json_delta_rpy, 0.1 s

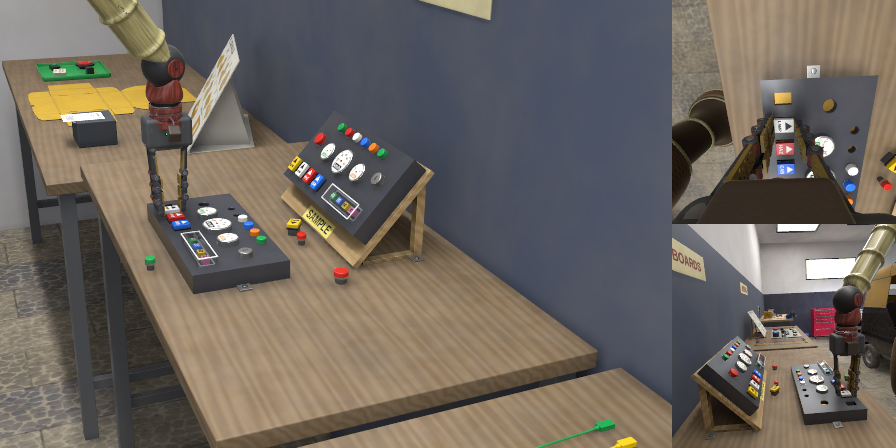R 625 39 921, 0 0 -100, 94 -33 0, 32. Camera -248 -1361 1545, 64 67 -38, 73 -68 2

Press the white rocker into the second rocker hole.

{"arm": {"position": {"x": 0.1, "y": 0.0, "z": 0.0}, "grip": 0.35}}
